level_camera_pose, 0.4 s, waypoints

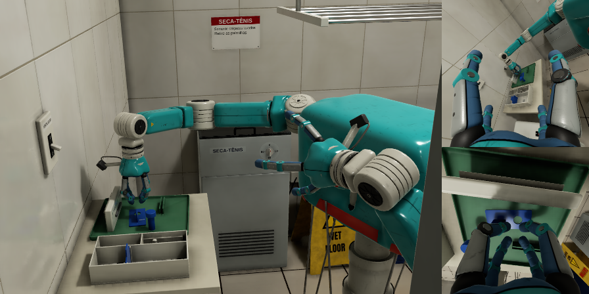R -254 578 1183, 0 100 -4, 58 3 81, 23, tips 0 -20 123, 18 0 123, 0 17 123, -18 0 123. L 126 304 787, -49 14 86, 87 -3 49, 126, tips 0 73 123, 73 0 123, 0 -73 123, -73 0 123. Base. Camera 638, -1 34 94, 100 2 0
R436645546500600496558503581023t500500500i500500500m500500500r500500500 L532576447451514586587497549126t500500500i500500500m500500500r500500500 B500500500

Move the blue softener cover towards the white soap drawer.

R437637539504598478558516580032t500497500i505500501m500506500r494500500 L532576447451514586587497550126 B500500501
